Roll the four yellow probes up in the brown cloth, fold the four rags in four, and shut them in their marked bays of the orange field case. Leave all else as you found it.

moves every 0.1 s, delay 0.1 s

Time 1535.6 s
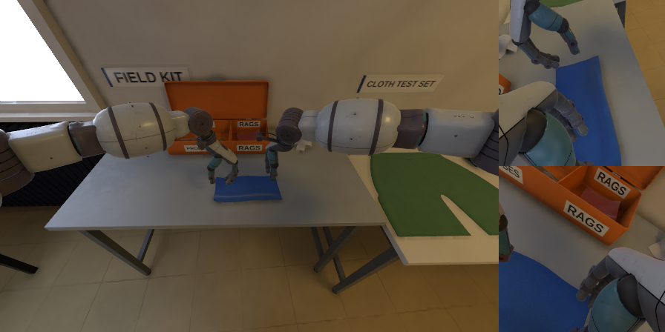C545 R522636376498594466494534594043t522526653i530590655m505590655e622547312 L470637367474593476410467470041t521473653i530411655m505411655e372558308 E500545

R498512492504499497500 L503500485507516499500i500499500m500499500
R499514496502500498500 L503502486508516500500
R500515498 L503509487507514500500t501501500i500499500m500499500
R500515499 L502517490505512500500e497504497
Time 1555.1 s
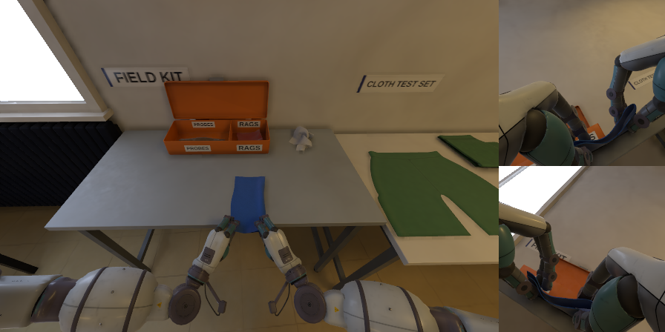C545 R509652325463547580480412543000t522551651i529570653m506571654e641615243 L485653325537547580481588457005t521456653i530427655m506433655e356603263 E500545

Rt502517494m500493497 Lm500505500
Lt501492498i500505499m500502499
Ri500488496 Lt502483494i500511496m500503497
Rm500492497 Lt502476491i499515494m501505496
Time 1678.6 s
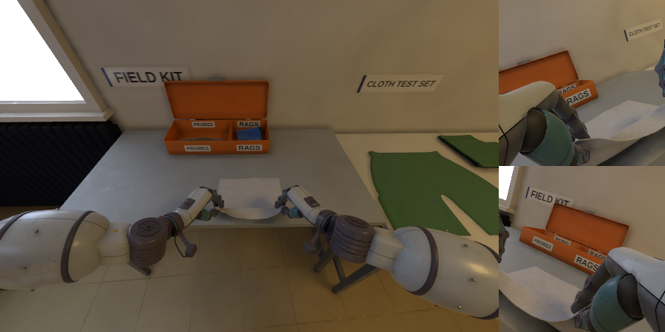C545 R527638337463586535479456587000t519550653i531565655m505566656e657590244 L471639336536586536479545413000t521450652i530431655m506433654e340565265 E500545

R500498507494500500500 L500498507494500500500
R501497510492500499500 L499498510492500500500
R500496513490500499500 L499497513490500500500t502491497i500508497m500503499e503483513
R500494515489500500500t504515495i498488496 L499496514489500500500
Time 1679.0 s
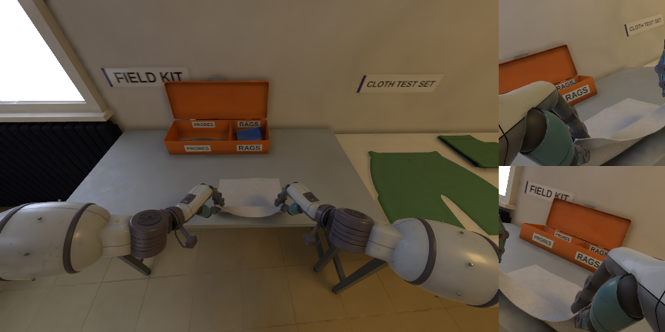C545 R527638339463588529478462590000t519550653i531565655m505566656e657588248 L471638339537588529479538410000t521450652i530431655m506433654e341563268 E500545

R500495515488500500500t504517494i498486495m501493496 L500494515488500500500t502488496i499510496m500504498
R501494515488500500500t504520493i498485494m501492496 L500495515487500500500t502486495i499511496m500505498
R500495515488500500500t505522491i499484493m501491495 L500495515487500500500t503484494i499512495m501505497
R500495516488500500500t505525491i499482493m501490495 L499495515487500501500t503482493i499514494m501506497
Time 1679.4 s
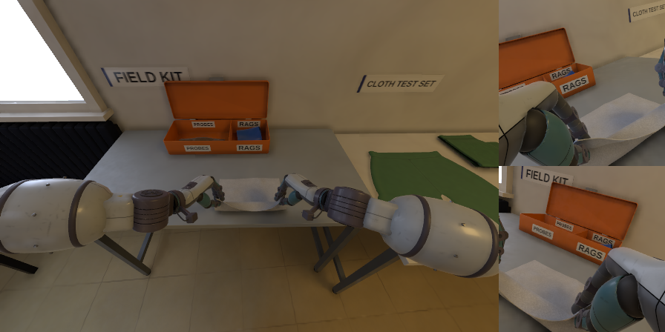C545 R527636344463592514478477595000t519550653i530564655m505565656e656583257 L471637344537592515480523405000t521450652i530431655m505433654e342555273 E500545

R500496516487500500500t505525490i499481492 L499496515488500501500t503479492i499516494m501506497
R500497515487500499500 L500497515488500500500e510475519
R500499515488500499500 L499500514487500500500t503483494i500514495
R500500515488500499500i494484493 L500500515487500500500t504481493i500515494
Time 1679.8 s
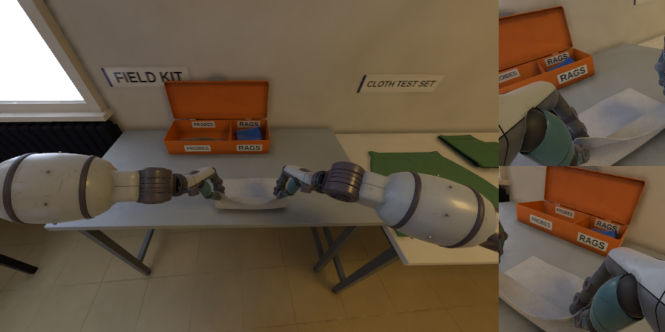C545 R527634350463593497478494597000t519551653i534562655m505565655e653580265 L470635349537593498480506402000t520449652i529431655m506434654e345546280 E500545

R501501516488500500500t504522491i494487494 L499502515487500501500t504479492i500516493
R500502516488500500500t505523491i496484493 L499502515488500501500m500507497
R500503516488501500500t506524491i499483493m502490495e489496520 L499502515488500500500
R500503515488501499500t506521492i498484493 L499503515488500500500e516488518
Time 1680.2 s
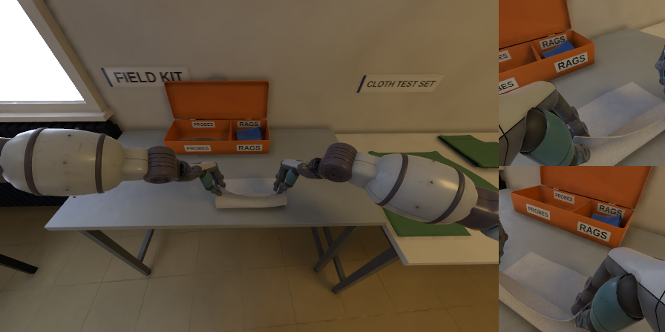C545 R527635355464591481478511597000t518552653i530563655m505565655e649579274 L470636354537591482480489403000t521449652i531431655m506434654e351537289 E500545

R500502515488500499500t506523491i499483493 L499502516488500500500e513496515
R500504515488500499500t506524491i501482493 L499504515487500500500e513500515
R500505515488500500500t506522492i501484493m501490495 L499504514487500500500t503482493i498515494m501506497
R500504515488500500500t504515495i497489495m500492496 L500504514488500500500t502488496i498511496m500504498
